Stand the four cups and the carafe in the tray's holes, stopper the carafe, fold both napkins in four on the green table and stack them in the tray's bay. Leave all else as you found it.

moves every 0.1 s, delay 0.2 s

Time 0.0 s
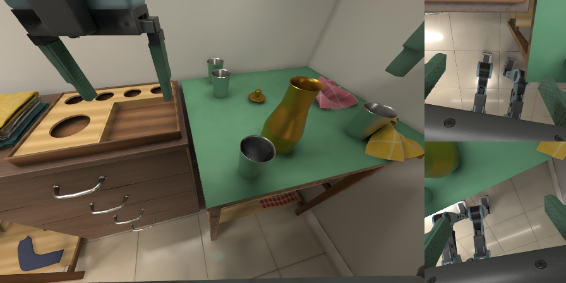C549 R571521301500600501600500501110e613482238 L464531303501600501600499501110e395502278

hold
R500498500 L500498500
R500494499e499493498 L500493499e502505506
R500488499e498485496 L500487499e504505509
R500482499e498480496 L500483500e504499507
R500478499e497478497 L500479499501500500500e505494505
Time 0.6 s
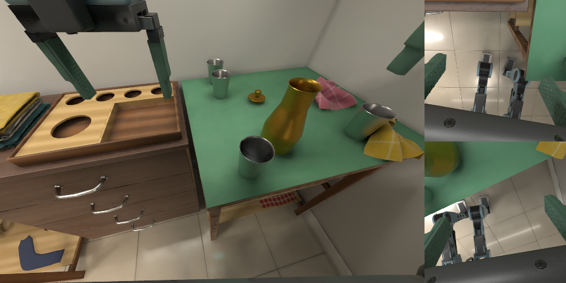C549 R571521302500600501600500501110e613481238 L464531303501600501600499501110e396506281

R500474500501500500500e496477497 L500474499e507491504
R500477500e497478497 L500477500e506488502
R500479500e497478498 L500479500e504484500
R500479500e497478499 L500480501e503481498
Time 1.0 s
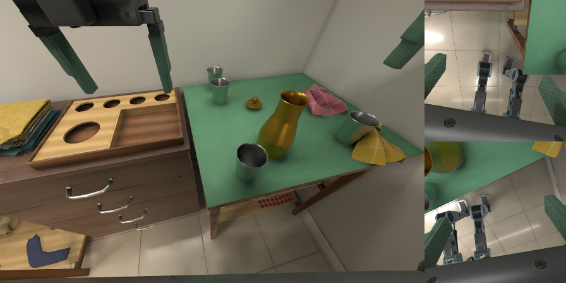C549 R571520304500600502600500501110e611481240 L464530306501600502600499501110e398512285

R500479500e497479499 L500479501e502480497
R500481500e498480499 L500481500e501480497
R500481500e498480499 L500481500e501480497
R500480501e498480499 L500480500e501479497
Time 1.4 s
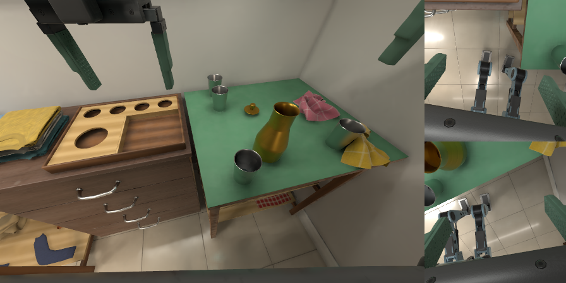C549 R571520307500600502600500501110e610481242 L463530309501600502600499501110e399512287

R500479501e497480499 L500479500e502479497
R500481500e498480499 L500481500e501480497
R500480499e498480498 L500480500e501480497
R500480500e498480499 L500480500e502480497
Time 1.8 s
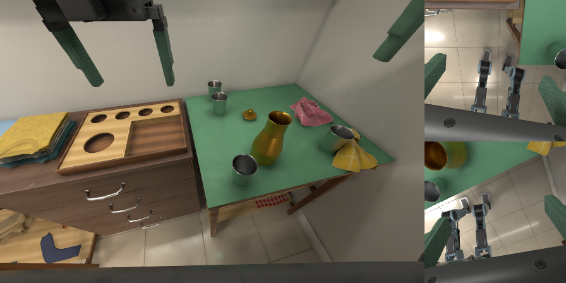C549 R571520309500600502600500501110e609481243 L463530311501600502600499501110e399512288

R500480500e498480499 L500480500e502480497
R500481500e498480499 L500481500e501480497
R500482500e498480499 L500482500e501481497
R500482501e498480500 L500482500e501481498
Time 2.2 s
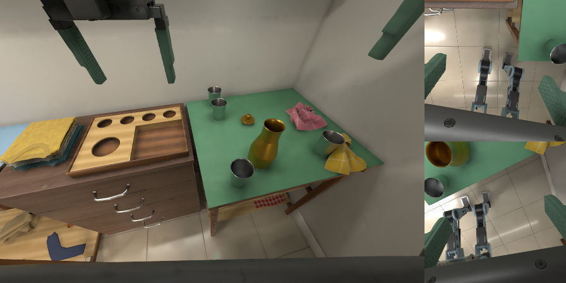C549 R571520312500600502600500501110e608481245 L463530314501600502600499501110e400512289

R500485501e499480500 L500485501e501482497
R500490501e500483500 L500490501499500500500e500486498
R500497501499500500500 L500497501
hold
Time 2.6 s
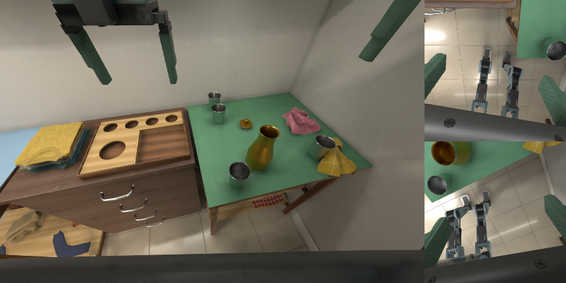C549 R571523315500600502600500501110e608482248 L463533317501600501600499501110e400514291

hold
hold
hold
R500499500
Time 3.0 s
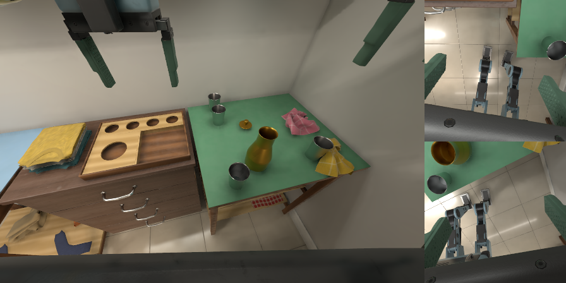C549 R571523316500600501600500501110e607482249 L463533317501600501600499501110e400515291

hold
R503499500
R506498498501501500500
R510497496501502500500
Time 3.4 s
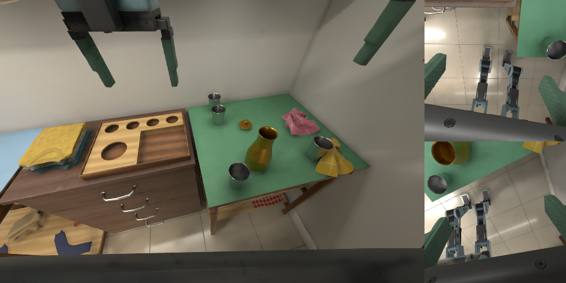C549 R572523316500600501600500501110e608482249 L463533317501600501600499501110e400515291

R513497495502502500500
R516497495502502501500e508501487
R518497493502503501500
R521497491502503501500
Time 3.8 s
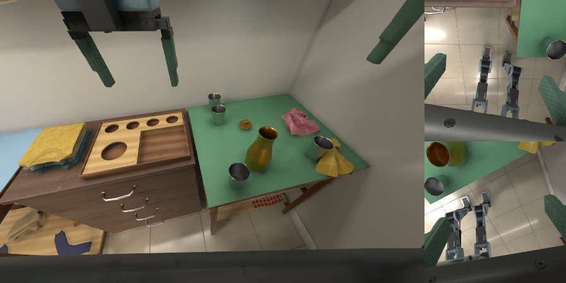C549 R577522314500600503600500498110e611483245 L463533317501600501600499501110e400515291

R524498489502504501500e513507482
R526499488502504501500e513507480
R526499487503504502500e515509479
R527501486503503503500e517512478
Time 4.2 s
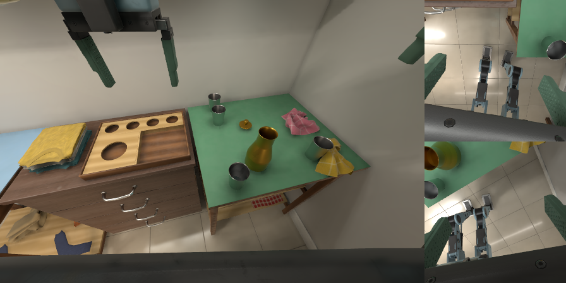C549 R587521309498600507600502493110e617486237 L463533317501600501600499501110e400515291

R527504485502503503500e517516478
R526507485502503503500e517519479
R525509485502502504500e518521479
R523512485502501504500e518523480
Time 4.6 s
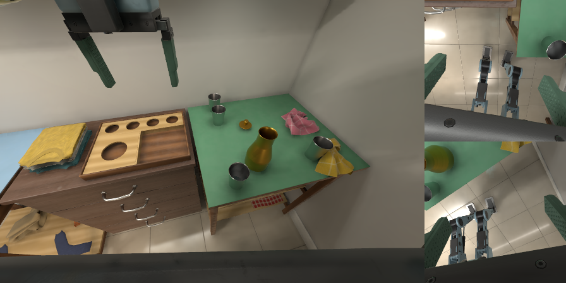C549 R599523303493599511599508488110e624493227 L463533317501600501600499501110e400515291

R519515486502501505500e518527482
R516518487502500506500e517530485
R512521489502499506500e516532488
R506524492501498506500
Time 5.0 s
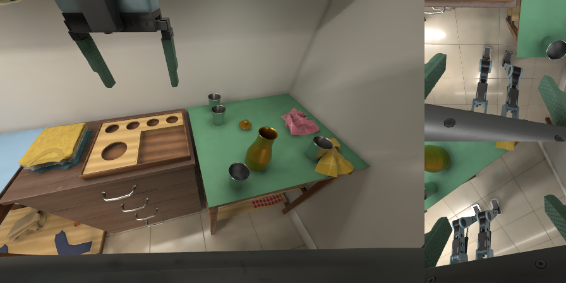C549 R608530297485598515598517487110e632505219 L463533317501600501600499501110e400515291

R499525495501496507500
R493527498501494508500
R486528500500493508500e510536509
R480527503500492507500e508536514
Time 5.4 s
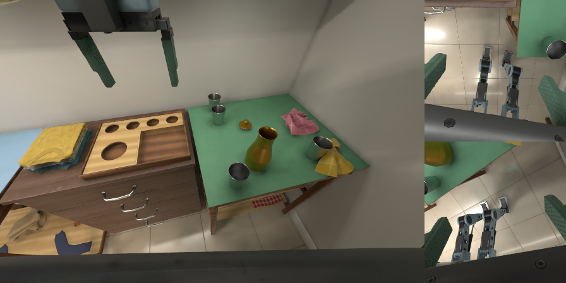C549 R608541294474595516596527494110e639522218 L463533317501600501600499501110e400515291

R473526505500490507500e506535520
R466523506500489507500e505534525
R461520506500488505500e501531530
R457517505500486504500e499527534
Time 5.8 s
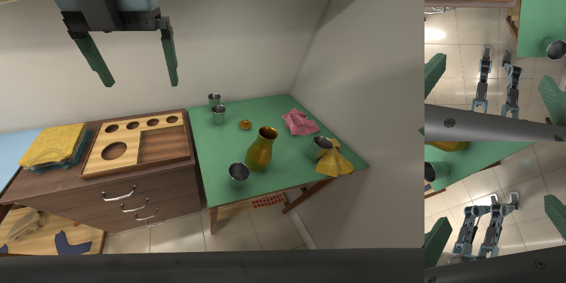C549 R596553296462592511592538507110e642537226 L463533317501600501600499501110e400515291

R455513504500485503500e496521536
R454509503501484501500e492515539
R454507500502483499500e490510539
R454505497503483498500e488505538
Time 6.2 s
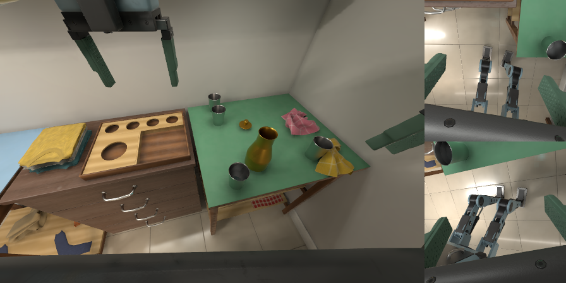C549 R577559298457590502587541528110e639547242 L463533317501600501600499501110e400515291

R456504495503484497500e486500537
R460502493503484496500e484495536
R463502491504485494500e483490534
R467503489504485493500e482488532
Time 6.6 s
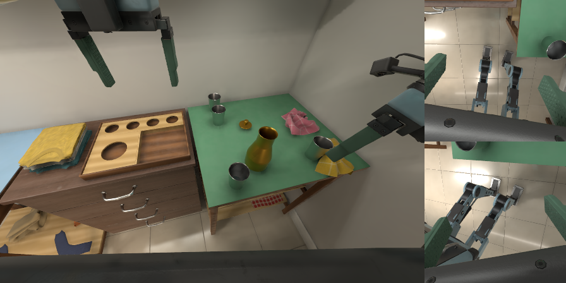C549 R558561296462592496579535551110e633547259 L463533317501600501600499501110e400515291

R470502489505486493500e481485529
R474503488505487492500e481482526
R479503488504488491500e482481523
R483503489504489491500e482481520
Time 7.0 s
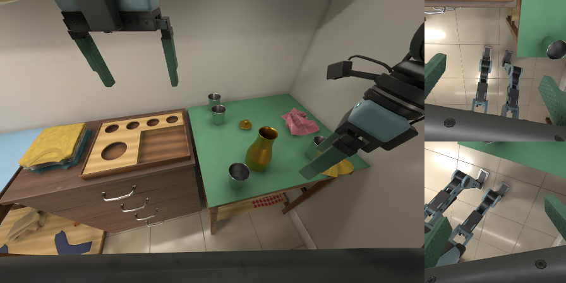C549 R544562292475597496569521569110e625540272 L463533317501600501600499501110e400515291

R485503490505490492500e483479516
R488504491505491492500e484480514
R491504491504492492500e483482512
R494503493503493493500e485483509
